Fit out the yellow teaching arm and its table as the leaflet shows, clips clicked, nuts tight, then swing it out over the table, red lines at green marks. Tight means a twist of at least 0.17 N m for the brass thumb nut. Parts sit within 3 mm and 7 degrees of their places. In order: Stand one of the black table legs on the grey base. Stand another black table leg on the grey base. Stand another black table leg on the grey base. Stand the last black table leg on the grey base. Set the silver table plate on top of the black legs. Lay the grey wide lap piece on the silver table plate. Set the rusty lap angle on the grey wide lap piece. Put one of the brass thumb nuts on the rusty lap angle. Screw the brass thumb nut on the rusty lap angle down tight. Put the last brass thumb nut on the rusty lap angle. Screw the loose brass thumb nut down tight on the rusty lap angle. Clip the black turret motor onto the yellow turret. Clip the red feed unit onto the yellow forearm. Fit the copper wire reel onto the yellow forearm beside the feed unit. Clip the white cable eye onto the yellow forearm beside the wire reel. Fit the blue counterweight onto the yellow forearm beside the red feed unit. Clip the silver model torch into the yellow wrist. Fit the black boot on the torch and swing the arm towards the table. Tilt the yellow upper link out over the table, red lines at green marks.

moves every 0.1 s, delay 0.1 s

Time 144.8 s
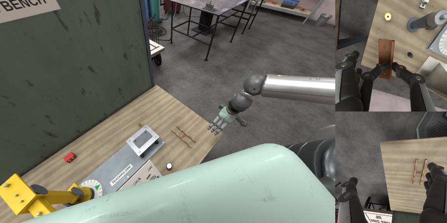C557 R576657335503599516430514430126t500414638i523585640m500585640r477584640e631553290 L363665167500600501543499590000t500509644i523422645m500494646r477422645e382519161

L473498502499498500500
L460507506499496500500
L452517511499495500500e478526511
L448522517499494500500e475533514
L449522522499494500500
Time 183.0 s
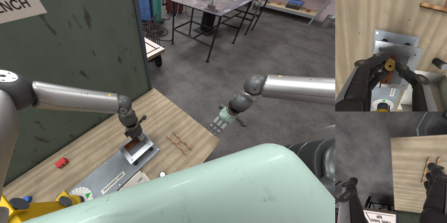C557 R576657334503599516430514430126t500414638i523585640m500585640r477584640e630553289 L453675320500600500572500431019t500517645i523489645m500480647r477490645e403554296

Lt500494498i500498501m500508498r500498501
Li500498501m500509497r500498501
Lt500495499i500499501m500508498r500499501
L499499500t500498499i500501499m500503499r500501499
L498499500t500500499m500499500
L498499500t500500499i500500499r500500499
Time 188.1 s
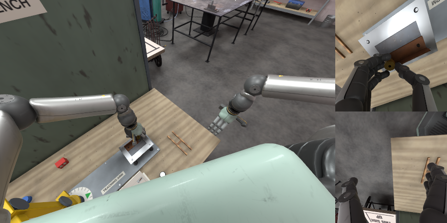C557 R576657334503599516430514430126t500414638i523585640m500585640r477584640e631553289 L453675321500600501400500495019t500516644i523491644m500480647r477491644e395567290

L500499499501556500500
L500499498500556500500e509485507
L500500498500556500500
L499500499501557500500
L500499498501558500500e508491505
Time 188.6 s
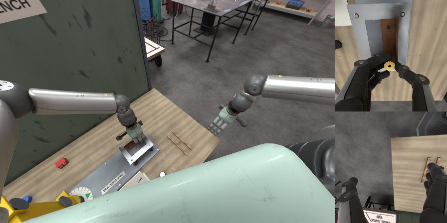C557 R576657334503599516430514430126t500414638i523585640m500585640r477584640e630553289 L453675321501600500448500586018t500516644i523491644m500479647r477491644e399559294

L499499498500557500500e504498502
L499499498500557500500i500501500m500516495e502502501
L499500498501556500500e499503499
L500499498501557500500e502501501
L499499498501556500500e502499501
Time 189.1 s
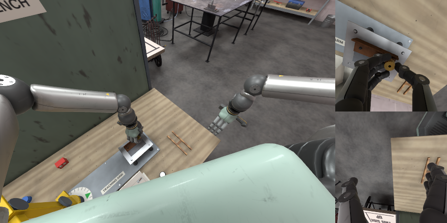C557 R576657334503599516430514430126t500414638i523585640m500585640r477584640e630553288 L453675321501600499552500585019t500516644i523491644m500480647r477491644e401557295

L499499498501557499500e500502500
L499500498501556499500e502501501
L499500498501556500500e502501501
L499499498501557500500
L498499498500556500500
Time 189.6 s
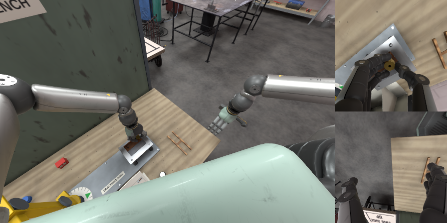C557 R576657334503599516430514430126t500414638i523585640m500585640r477584640e630553289 L453675320500600500600500495019t500516644i523492643m500479647r477491644e401556295

L498499499500547500500
L499499499500536499500
L499499499500520499500
hold
hold
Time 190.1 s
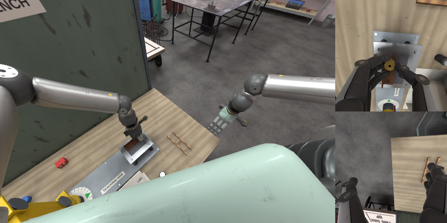C557 R576656334503599516430514430126t500414638i523585640m500585640r477584640e630553289 L453675320499600500569500427019t500516644i523492643m500480647r477491644e405551297

Lt500490497m500513496
L499499500t500497499m500504499
L498498500t500500499m500499500
L498498500500498500500t500500499i500499500r500499500
L499499500500486500500t500500499i500498500m500499500r500498500
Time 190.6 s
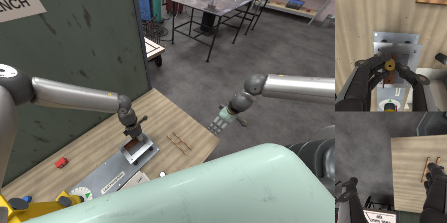C557 R576656334503599516430514430126t500414638i523585640m500585640r477584640e630553289 L453674321499600500569500427022t500518645i523492643m500478647r477491644e405551297

L499499499500471500500m500499500
L498499499500458500500t500502500i500496500m500497500r500496500
L498499499500449500500t500507500i500490501m500494499r500491501
L499500498500445500500t500509500i500488502m500495499r500489502
L500500498500444500500t500509500i500490502m500498499r500490502
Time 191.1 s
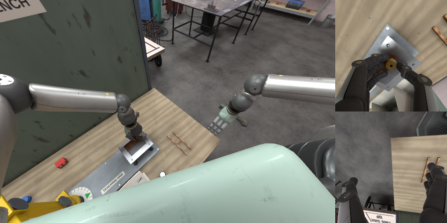C557 R576656334503599516430514430126t500414638i523585640m500585640r477584640e630553289 L452674321500600500600500490030t500523644i523484644m500475647r477484644e401556295

L500499498500444500500t500504500i500493502m500501500
L500499498499443500500t500500501r500496501
L500500498499443500500
L500500499500444500500t500499500
L500499499500443501500e497513495
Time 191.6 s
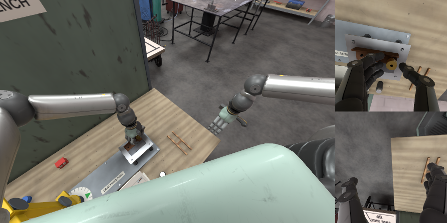C557 R576656334503599516430514430126t500414638i523585640m500585640r477584640e630553288 L453674320501600499556500583035t500527645i523476646m500474646r477476646e396565291

L500499499500444500500
L500499499500443500500
L499500498499444500500
L500500499499444500500e500512496
L500500499500443500500e501507498
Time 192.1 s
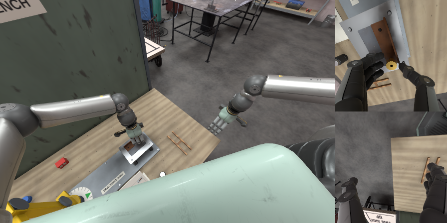C557 R576657334503599516430514430126t500414638i523585640m500585640r477584640e630553289 L453675320501600500454500589035t500527645i523476646m500475647r477475646e393574288

L500499499500443500500e502501501
L500499499500444500500e501500501
L500499499500444500500e502499502
L500499499499443500500e502500501
L499499499499444500500e502498502
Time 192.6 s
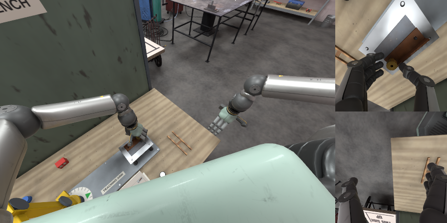C557 R576657334503599516430514430126t500414638i523585640m500585640r477584640e630553289 L453675321500600501400500502035t500527645i523476646m500475647r477475646e393575287

L499499499500444500500e502498502
L499499499500444500500e502498502
L499499499500444500500e502500501
L499500499500443500500e501499501
L499500499500445500500t500499500i500501500m500502500r500501500
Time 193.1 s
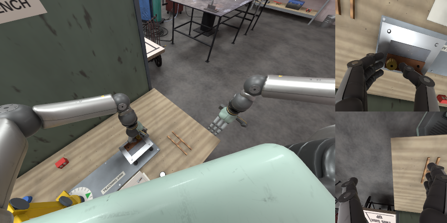C557 R576657334503599516430514430126t500414638i523585640m500585640r477584640e630553289 L453675321500600501450501413035t500527645i523476646m500475647r477475646e394575288

L499500498500452500500t500495500i500505500m500505500r500504500
L499500497500464500500t500492500i500508500m500508500r500508500e499507497
L499500497500480500500t500490500i500504500m500505500r500506500
Lt500495500i500505500m500505500r500504500
Lt500498500i500504500m500501500r500504500
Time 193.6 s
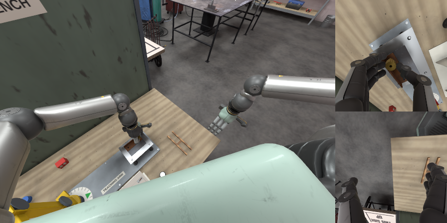C557 R576657334503599516430514430126t500414638i523585640m500585640r477584640e630553289 L453675320499600500514501401022t500520645i523481646m500480647r477482646e394577287

Lt500495498i500502499m500504498r500502499
L499500499500502500500t500489495i500504498m500508497r500504498
L499500499500514500500t500484493i500506497m500510496r500506497
L499499499500529500500t500486494i500505498m500510497r500505498
L499499499501542499500t500487495i500504499m500512497
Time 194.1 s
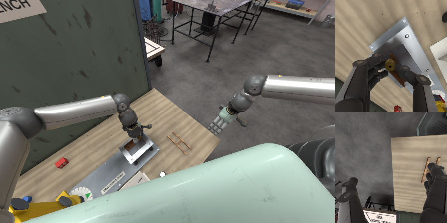C557 R576657334503599516430514430126t500414638i523585640m500585640r477584640e630553289 L453675320499600500499500400019t500516644i523488644m500480646r477488644e394577287

L499499499501551499500r500502500e501486505
L499499500500555500500m500514496
L500499500500556500500i500501500
L499499499500557500500t500488495r500501500
L499499499500557500500e505484507
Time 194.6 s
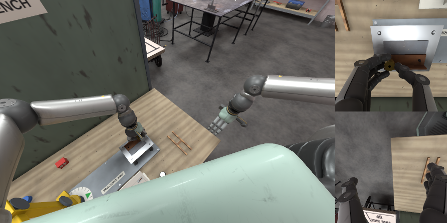C557 R576657334503599516430514430126t500414638i523585640m500585640r477584640e630553289 L453676320500600501416501447018t500516643i523491644m500479647r477491644e395571289

L500499500501556500500
L500499499501557500500m500515495
L500499499500557500500e508485507
L500499499500556500500
L500499499500557500500e511482508
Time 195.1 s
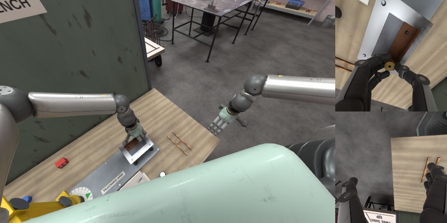C557 R576657334503599516430514430126t500414638i523585640m500585640r477584640e631553289 L453675321501600501413500549018t500515643i523491644m500479647r477491644e397563292

L500499498500557500500
L500499498501556500500e508492505
L500499498501556500500e502499501
L500499498501557500500e502501501
L500500498501557500500e501504500
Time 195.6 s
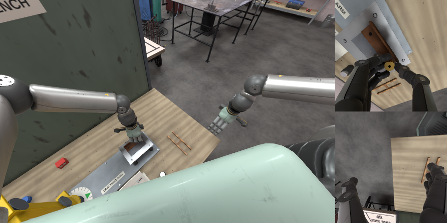C557 R576657334503599516430514430126t500414638i523585640m500585640r477584640e630553288 L453675321501600500502500600018t500516643i523491644m500480647r477491644e400556295

L500499498500556500500e501501500
L499499498500557500500e502500501
L499500498501557500500e502501501
L499499498501557500500e502501501
L499499498501555499500e500501500
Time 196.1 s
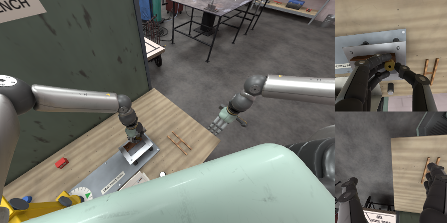C557 R576657334503599516430514430126t500414638i523585640m500585640r477584640e630553288 L453675321500600499589500546018t500516644i523491644m500480647r477491644e401557295

L499499498501556499500e500501500
L498499498501556500500e502500501
L499500498500555500500
L499499498500548500500
L499499498500537499500
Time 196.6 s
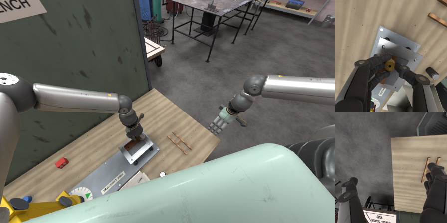C557 R576657334503599516430514430126t500414638i523585640m500585640r477584640e630553289 L453676320499600500585501447018t500516644i523491644m500480647r477491644e403556296

L499499499500521499500
hold
hold
L499499499
Lt500491497m500512497
Lt500497499m500504499
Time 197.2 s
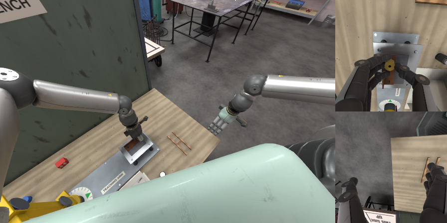C557 R576657334503599516430514430126t500414638i523585640m500585640r477584640e630553289 L453675320499600500568500427018t500516644i523491644m500480647r477491644e404553297

L498498499t500500499m500499500
L498498500t500500499i500499500r500499500
L498499500500499500500t500500499i500498500m500499500r500498500
L499499500500489500500t500500499m500499500
L499499499500477500500t500502500i500496500m500497500r500496500
L499499499500467500500t500507500i500490501m500494499r500490501
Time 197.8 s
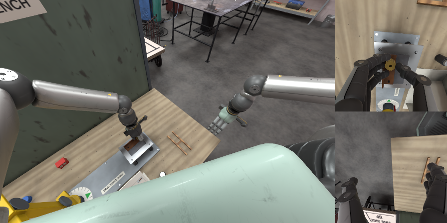C557 R576657334503599516430514430126t500414638i523585640m500585640r477584640e630553289 L453675321500600500573500432023t500519644i523490644m500478647r477490644e403553296

L499499499500459500500t500508501i500488502m500495500r500489502
L499499498500456500500i500490502m500498500r500490502
L499500498500457500500t500503501i500494502m500501500r500494502
L499500498500456500500i500496501r500496501
L500499499500458500500t500499500i500500501r500500501
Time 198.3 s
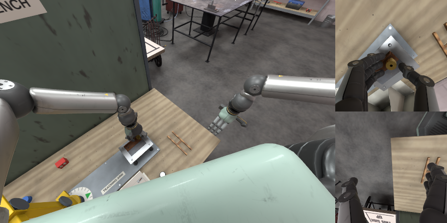C557 R576657334503599516430514430126t500414638i523585640m500585640r477584640e630553289 L453675320500600499600500500035t500526645i523477646m500474647r477477646e399560294

L501500499500464500500t500495500i500504500m500504500r500504500
L501500499500471501500t500492500i500508500m500508500r500508500
L501500499500484500500t500495500i500505500m500510500r500505500
L500500499500495500500t500495500i500504500m500505500r500504500
Li500501500m500501500r500501500
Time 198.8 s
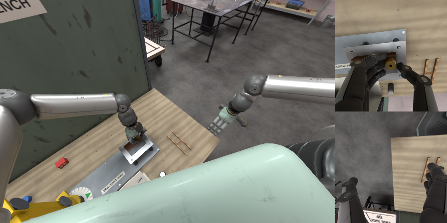C557 R576657334503599516430514430126t500414638i523585640m500585640r477584640e630553289 L453675321500600500583500556023t500521645i523482646m500480647r477482646e397565292

Lt500495498i500502499m500502499r500502499
L500499499500502500500t500490496i500504499m500506498r500504499
L500499499500512500500t500485493i500507497m500510496r500507497
L500499498500524500500t500486494i500506498r500506498
L499499498500535500500t500487495i500505499m500512497r500505499
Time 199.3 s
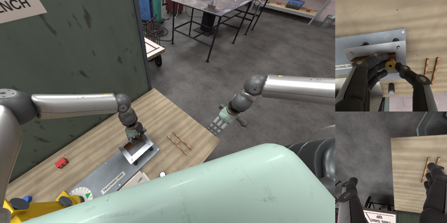C557 R576657334503599516430514430126t500414638i523585640m500585640r477584640e630553289 L453675321500600499587500549019t500517644i523486645m500480647r477487645e398565292

L498499498500543499500m500513497
L499499498501546499500m500514496e506485505
L499499498501547500500i500502500m500515496r500502500
L499499498500546500500t500487495m500515495
L499499498500545499500
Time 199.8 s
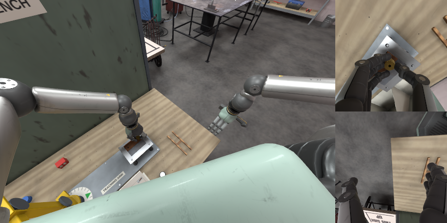C557 R576657334503599516430514430126t500414638i523585640m500585640r477584640e630553289 L453675320499600500596501473018t500516644i523491644m500480647r477492644e401558295

L499499499500539499500
L499499499500529499500t500488496m500513497
L499499499501516499500t500490496m500512497r500499500
L499500499500505500500t500491497i500499501
L499500499500501500500t500492497i500498501m500511497r500498501
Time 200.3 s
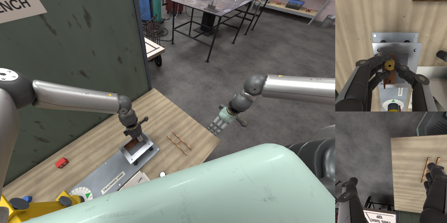C557 R576657334503599516430514430126t500414638i523585640m500585640r477584640e630553289 L453675320500600500563500422018t500516644i523493644m500480647r477493644e404553296

Lt500493498r500498501
Lt500494498i500498500m500510497r500498501
Lt500496498m500507498
L499499499t500498499i500501500m500502500r500501500
L499499500t500499500i500501500m500499500r500501500
L499499500t500500499i500501500r500500499
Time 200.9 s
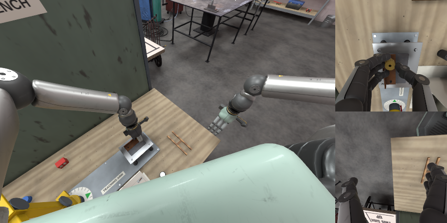C557 R576657334503599516430514430126t500414638i523585640m500585640r477584640e630553289 L453675320499600500562501422020t500517645i523490645m500480647r477490645e404553296

L499499500500498500500i500499500m500499500r500499500
L498499500500487500500t500500499i500498500m500499500r500498500
L498499499500473500500t500502500i500496500m500497500r500496500
L499499499500460500500t500506500i500490501m500494500r500490501
L499499499500451500500t500509500i500487501m500494499r500488501
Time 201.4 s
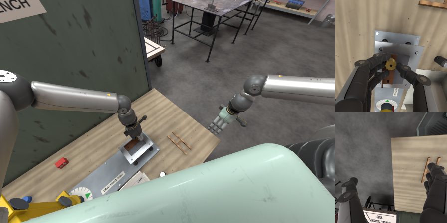C557 R576657334503599516430514430126t500414638i523585640m500585640r477584640e630553289 L453675321500600500577500436024t500520645i523489645m500478647r477489645e402555296

L499500498500448500500t500509500m500497500r500489502
L500500498500447500500t500504500i500493501e495513496
L500499498500446500500m500502500
L500499498499447500500t500499500r500498500
L499499499499448500500
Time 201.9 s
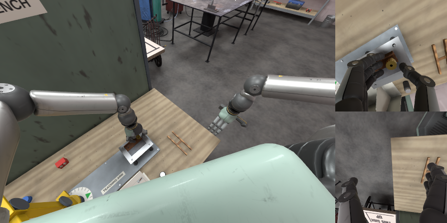C557 R576657334503599516430514430126t500414638i523585640m500585640r477584640e630553289 L453675320500600500596500528037t500528645i523476646m500473647r477476647e398562293

L499500499500446500500
L500500499500446500500
L500499498500447500500
L500499498500447501500
L500500498500447500500e500511497
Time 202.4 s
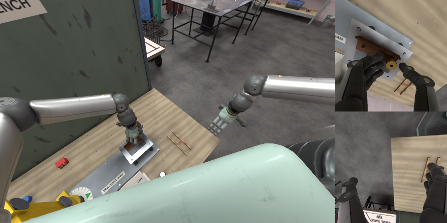C557 R576657334503599516430514430126t500414638i523585640m500585640r477584640e630553289 L453675320501600500527500596035t500527645i523475646m500475647r477475646e394571289

L500500499500447500500
L500499500500447500500
L500499499499447500500e500503499
L499499499499447500500
L500499499500446500500e501499501
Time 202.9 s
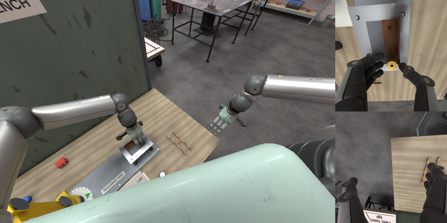C557 R576657334503599516430514430126t500414638i523585640m500585640r477584640e630553289 L453675320501600500433500574035t500527645i523475646m500475647r477475646e393576287

L500500499500447500500e502498502
L500499500500447500500e503497503
L500499499500448500500e502499502
L499499499500455500500
L499499499500466500500e501501500
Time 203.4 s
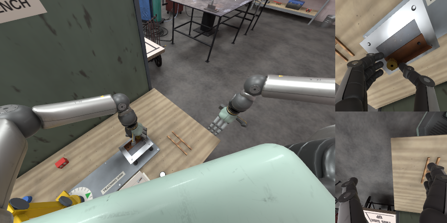C557 R576657334503599516430514430126t500414638i523585640m500585640r477584640e630553289 L453675321500600501401500483035t500527645i523475646m500475647r477475646e394575287

L499500499500480500500
hold
hold
hold
hold
L499499498
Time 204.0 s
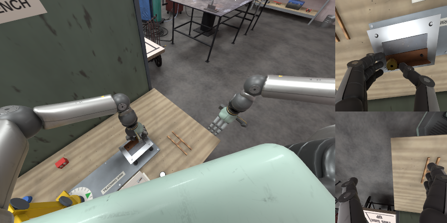C557 R576657334503599516430514430126t500414638i523585640m500585640r477584640e630553289 L453675321500600501412500453035t500527645i523475646m500475647r477475646e394576287

hold
hold
hold
L498499500t500497500i500503500m500504500r500503500
L497499501499500499500t500495500i500505500m500506500r500505500
L496499502m500506500
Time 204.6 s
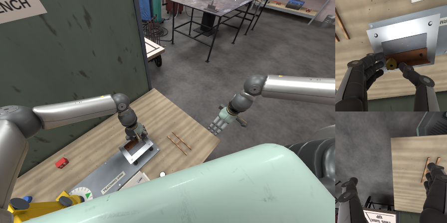C557 R576657334503599516430514430126t500414638i523585640m500585640r477584640e630553289 L453675321500600501412500453032t500526645i523477646m500476647r477476646e394576287

L496499501t500495500i500505500m500506500r500505500
L497499501t500495500i500505500m500506500r500505500
L498500500t500495500i500505500m500501499r500505500
L498500500t500495500i500505500r500505500
Lt500495500i500505500m500500499r500505500
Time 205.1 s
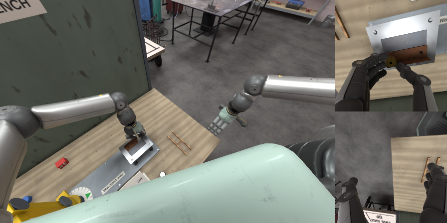C557 R576657334503599516430514430126t500414638i523585640m500585640r477584640e630553289 L452675322501600500412501453020t500519645i523484647m500481647r477484647e393575287

Lt500495500i500505500r500505500
Lt500501500i500501500r500505500
Lt500501500r500505500
Lr500505500
Lr500505500
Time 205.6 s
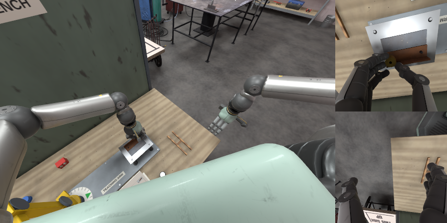C557 R576657334503599516430514430126t500414638i523585640m500585640r477584640e630553289 L451675322501600500412501453019t500517645i523486647m500481647r477491647e393575287

Lt500495498i500503499m500502499r500502499
Lt500488495i500507497m500506498r500504497
Lt500486494i500508497m500507498r500504497
Lt500485494i500510497m500509498r500505498
Lt500484493i500511496m500510497r500505498
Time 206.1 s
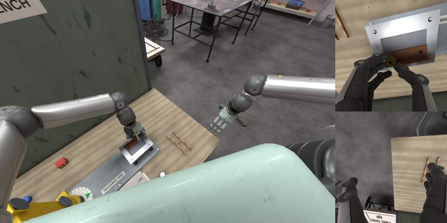C557 R576657334503599516430514430126t500414638i523585640m500585640r477584640e630553289 L451675322501600500412501453015t500514644i523487647m500481646r477497644e393576287

L500499498500501500500t500483492i500512495m500511496
L501499499500508500500t500483492i500513495m500512496r500503499
L501499499500518500500
L501499499501526500500e505491506
L502499499501532500500
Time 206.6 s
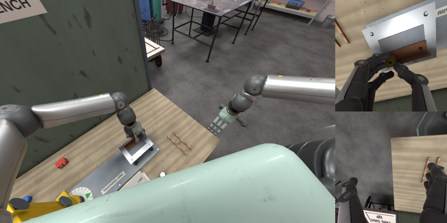C557 R576657334503599516430514430126t500414638i523585640m500585640r477584640e630553289 L452675322501600500405501470014t500513644i523487647m500482646r477502642e394575287

L502499499500534500500
L502499499500534500500
L502499499501535500500
L501499498501534500500
L501499497500535500500i500514494e507489507
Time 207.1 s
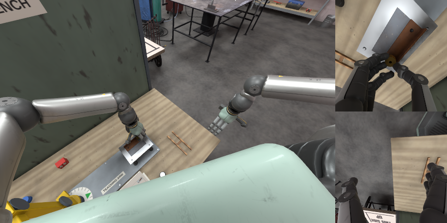C557 R576657334503599516430514430126t500414638i523585640m500585640r477584640e630553289 L453675323501600500406500533012t500513644i523486647m500483646r477502642e396570290

L501499497500534500500t500481491i500517493m500511496r500501499
L500499498501528500500t500479489i500518492m500513495r500503498
L500500498501522500500t500477487i500520491m500514494r500504498
L499500498500513500500
Lt500478488
